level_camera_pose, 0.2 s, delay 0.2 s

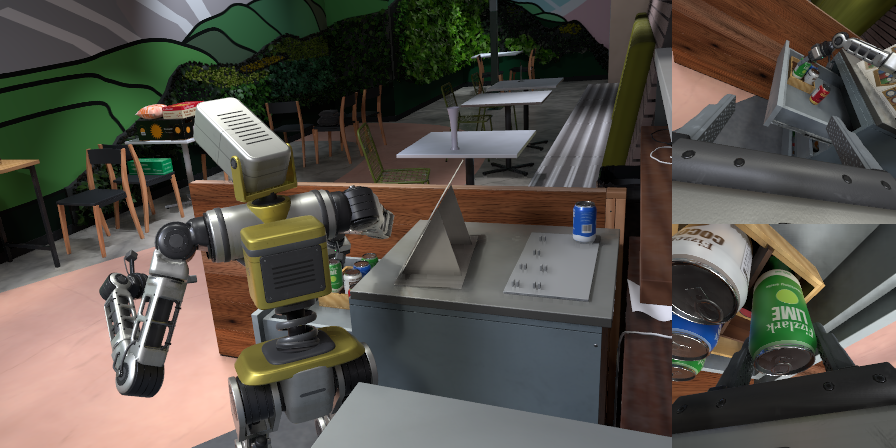R -98 818 2021, -17 91 37, -91 0 -41, 65. L -510 630 1556, 49 33 81, 87 -25 -43, 110. Base. Camera 950, -3 31 95, 100 10 0
R476705755483591537409500459065 L372657639549533581587475457110 B500500500

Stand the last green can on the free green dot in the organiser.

R476713755484591537409501459079
